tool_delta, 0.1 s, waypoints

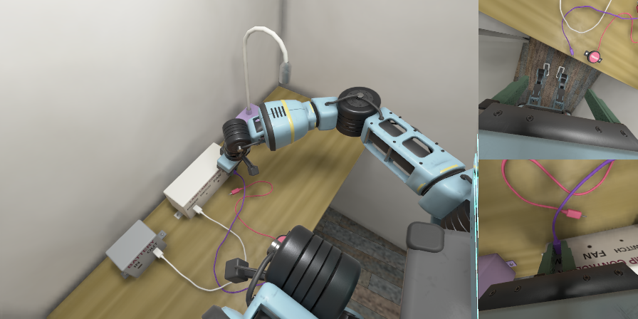R -83 709 466, -16 98 12, -61 0 -79, 13. L 48 480 53, 0 100 0, 44 0 90, 110. Base. Camera 1582, -7 81 58, 100 8 0

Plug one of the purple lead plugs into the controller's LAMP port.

R501500500500499500487 L500499500 B500500500
